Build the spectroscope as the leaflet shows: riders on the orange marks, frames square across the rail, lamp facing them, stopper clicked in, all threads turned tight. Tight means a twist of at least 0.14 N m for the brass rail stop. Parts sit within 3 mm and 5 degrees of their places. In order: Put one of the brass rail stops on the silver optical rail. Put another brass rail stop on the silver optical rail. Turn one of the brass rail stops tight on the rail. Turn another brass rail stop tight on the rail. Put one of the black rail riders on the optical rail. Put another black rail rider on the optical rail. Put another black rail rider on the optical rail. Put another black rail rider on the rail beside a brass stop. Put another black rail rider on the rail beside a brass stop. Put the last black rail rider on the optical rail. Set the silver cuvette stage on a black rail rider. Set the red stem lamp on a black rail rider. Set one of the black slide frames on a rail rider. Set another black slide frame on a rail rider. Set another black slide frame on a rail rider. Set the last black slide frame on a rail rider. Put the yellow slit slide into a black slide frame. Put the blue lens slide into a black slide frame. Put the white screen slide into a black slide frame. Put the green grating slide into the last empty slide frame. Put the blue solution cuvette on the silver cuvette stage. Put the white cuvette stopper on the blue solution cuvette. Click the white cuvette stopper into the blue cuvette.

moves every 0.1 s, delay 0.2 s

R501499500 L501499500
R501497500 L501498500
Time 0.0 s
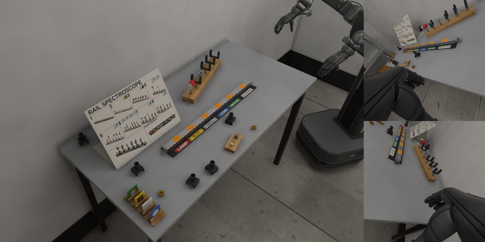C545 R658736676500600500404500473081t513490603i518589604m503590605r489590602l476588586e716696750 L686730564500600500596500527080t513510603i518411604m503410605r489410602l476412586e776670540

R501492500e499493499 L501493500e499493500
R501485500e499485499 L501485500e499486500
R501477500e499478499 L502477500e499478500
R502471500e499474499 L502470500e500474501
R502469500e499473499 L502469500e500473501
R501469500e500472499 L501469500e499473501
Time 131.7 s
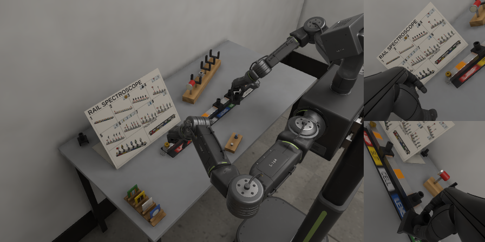C545 R572751550502600500402502521008t513525604i513554605m506537554r492534548l482534543e659674566 L498729443500600500574500432021t512484604i513438605m505463563r492466555l482468550e544684357

R519492557500467502500e529522502
R521507559500465501500
R522518559500463501500i502487496r499501499
R522523557500463501500
R519527547499469501500
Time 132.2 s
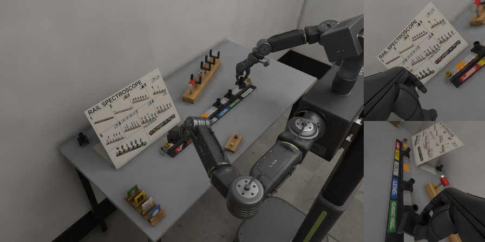C545 R580749575501600500404501471008t513525604i513554605m506538553r492535547l482535543e670683567 L498729443500600500574500432021t512484604i513438605m505463563r492466555l482468550e544685357

R513529530500479501500
R508525515500489501500
R504516505
hold
hold
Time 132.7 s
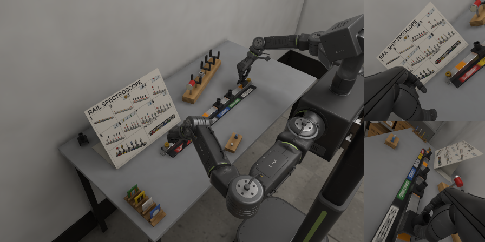C545 R586760588500600499417499444008t513525604i513554605m506538553r491536547l482535543e664694567 L498729443500600500574500432021t512484604i513438605m505463563r492466555l482468550e544685357

R501499500501500500500
hold
hold
R501500499
R501502498501499499500
R500504498e495500499
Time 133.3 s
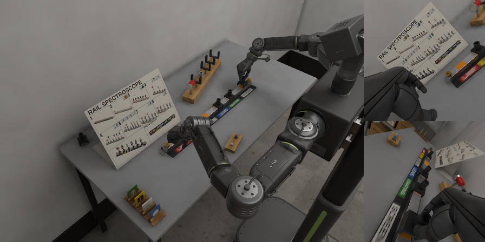C545 R586760588500600500417500444008t513525604i513554605m506538553r491536547l482535543e664694567 L498729443500600500574500432021t512484604i513438605m505463563r492466555l482468550e544685357

R500506499e494501499
R500506499e495501499
R501507499e496503499
R501506499e497504499
R501506499e497504499
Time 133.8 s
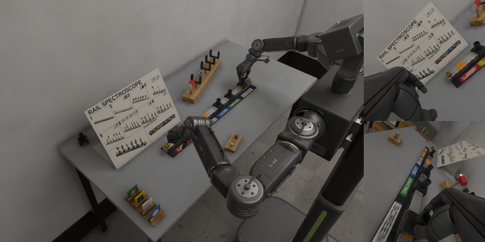C545 R585763588501600500418501443008t513525604i513554605m506538553r491536547l482535543e662694567 L498729443500600500574500432021t512484604i513438605m505463563r492466555l482468550e544684357

R501506499e497504499
R501506499e497503499
hold
hold
hold
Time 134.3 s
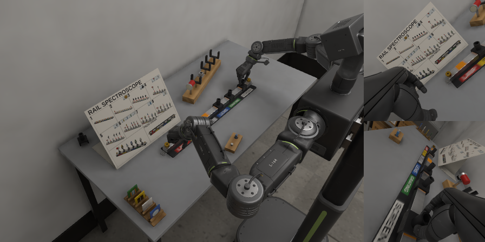C545 R585766588501600500418501443008t513525604i513554605m506538553r491536547l482535543e661696566 L498729443500600500574500432021t512484604i513438605m505463563r492466555l482468550e544684357

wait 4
R501499499
hold
hold
Rt501508498i501493498
Rt500501500i500499500
Rt500499500i500501500
R501497499t500498500i500501500
R501488499t500498500i500502500
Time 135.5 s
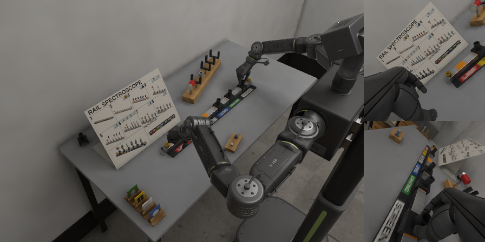C545 R585766588501600500418501443010t513524604i513555605m506538553r491536547l482535543e661696566 L498729443500600500574500432021t512484604i513438605m505463563r492466555l482468550e544684357

R502476499t500498500i500502500
R506465499500504501500t500495500i500506500m500499503r500499502l500500501
R513460499500510500500t500495500m500500505r500498505l500498505
R527461499500522500500m500500505r500500504l500499504e548473500
R540464499500534500500t500497500i500502500m500500505r500500502l501498503
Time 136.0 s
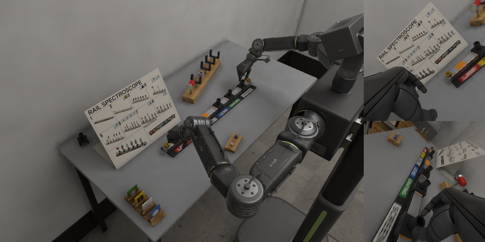C545 R586758587500600501416501445016t512520604i513560605m506537555r491535548l482535543e667691567 L498729443500600500574500432021t512484604i513438605m505463563r492466555l482468550e544684357

R550468497499541501500m500500504r500500502l501499502
R553469496499544501500m500499504l501499502
R552470496499544502500
R551471496499545501500r500500502l500500501
R551471496499545501500l500500501
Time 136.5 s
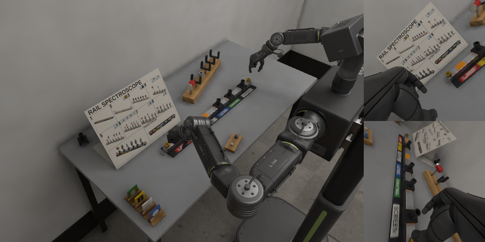C545 R604743587501600501400501494021t512516604i513563605m506536562r491534553l482532548e696682562 L498728443500600500574500432021t512484604i513438605m505463563r492466555l482468550e544685357

R551472497499545500500r500500502l500500501
R548473498500542500500
R543476499500537500500
R529484499500525500500
R516492500
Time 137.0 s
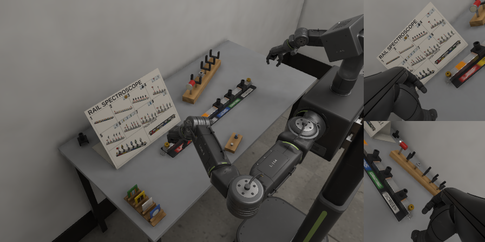C545 R625731586499600501416499555021t512516604i513563605m506536562r491534555l482532550e717686549 L498729443500600500574500432021t512484604i513438605m505463563r492466555l482468550e544685357

hold
hold
hold
hold
R501499499 B502502500
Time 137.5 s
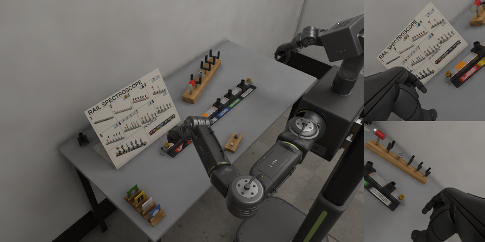C545 R630729586499600501426499568021t512516604i513563605m506536563r491534555l482532550e720687547 L498729443500600500574500432021t512484604i513438605m505463563r492466555l482468550e544685357

B506508500
B513516501
B520525502
B527533502
B532540502
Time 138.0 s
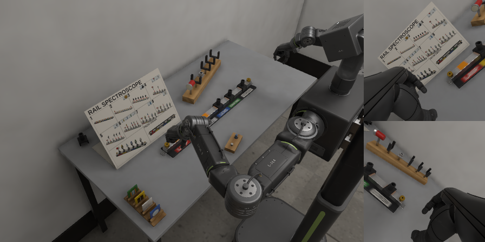C545 R626729585499600500426499568021t512516604i513563605m506536562r491534555l482532550e712687546 L493728442499600500574500432021t512484604i513438605m505463563r492466555l482468550e536685355

B537545502
B540549502
B542553502
B543554503
B544554503
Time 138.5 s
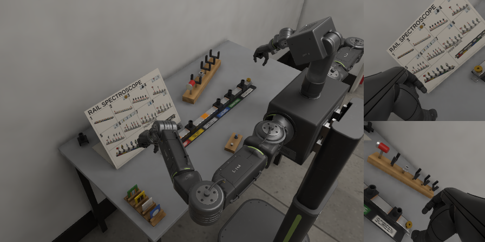C545 R595729581499600501426499567021t512516604i513563605m506536563r491534555l482532550e681687542 L464728436500600500574500433021t512484604i513438605m505463563r492466555l482468550e506685350

B542552503
B540549502
B536544502
B531538502
B525532502
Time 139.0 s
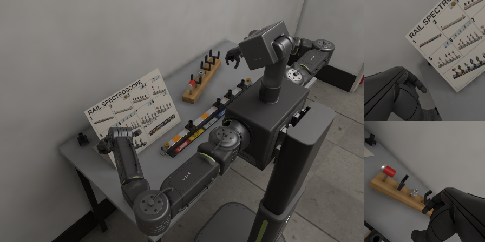C545 R558728575500600501425499566021t512516604i513563605m506536562r491534555l482532550e646687537 L428729429500600500575500434021t512484604i513438605m505463563r492466555l482468550e474685344

B519524501
B512515501
hold
hold
hold
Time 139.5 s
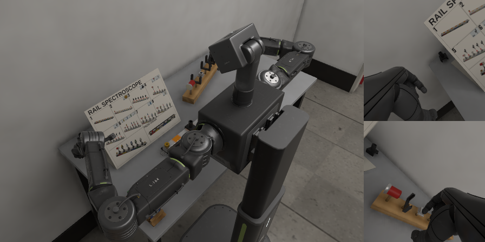C545 R541728572500600501425499566021t512516604i513563605m506536562r491534555l482532550e632687535 L412729425500600500575500434021t512484604i513438605m505463563r492466555l482468550e461685341

hold
hold
hold
hold
hold
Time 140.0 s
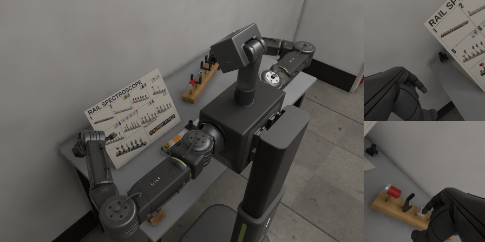C545 R542729572500600501425499566021t512516604i513563605m506536562r491534555l482532550e632687535 L413729426500600500575500434021t512484604i513438605m505463563r492466555l482468550e461685341

hold
hold
hold
hold
Ri500501500
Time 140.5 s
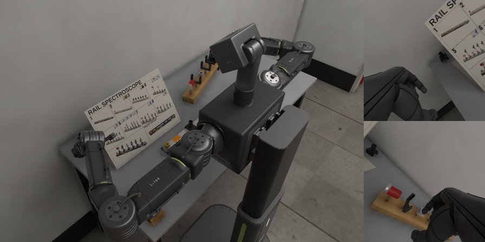C545 R542728572499600501425499566021t512516604i513563605m506536562r491534555l482532550e632687535 L413728426500600500575500434021t512484604i513438605m505463563r492466555l482468550e461685341

Rt500494501i501508501m499501509
Rt500485501i503514501m498512529
Rt500478500i504521500m499531540
Rt501480498i505518498m500549531
Ri505512498m501538514
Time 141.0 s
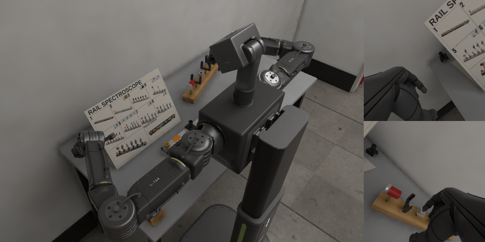C545 R542728572500600501425499566057t512498605i516582606m504555599r491534555l482532550e632687535 L413729426500600500575500434021t512484604i513438605m505463563r492466555l482468550e461685341

Rm501524502
Rm501510499
Rt500499500
R498498498t499508501i500496501m500496500
R487493492499500499500t500514501i500491501m500489500
